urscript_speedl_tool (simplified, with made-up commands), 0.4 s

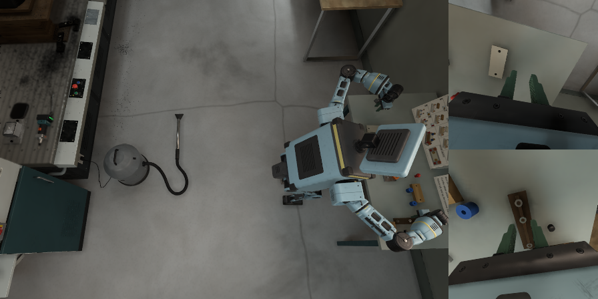R 1190 1738 144, 0 100 0, 3 0 -100, 30. L 1049 1625 903, 0 100 0, -3 0 100, 27. Base. Camera 1793, -2 94 35, 100 2 0

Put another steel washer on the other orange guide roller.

right: speedl(in_tool([0.000, 0.001, 0.014, 0.00, 0.00, 0.00]), a=5)
right: rq_move(185)
left: speedl(in_tool([0.000, 0.000, 0.000, 0.00, 0.00, 0.00]), a=5)
left: rq_move(193)
set_base([0.000, 0.000, 0.000])
